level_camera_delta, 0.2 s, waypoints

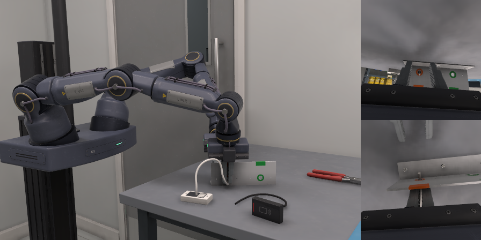R 127 332 1005, 0 97 22, 100 0 -1, 4. L 127 329 1106, 0 68 -73, 100 0 0, 34. Camera 1158, 0 15 99, 100 3 0

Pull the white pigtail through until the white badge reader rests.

R500500500500500500496 L500500484500500500486
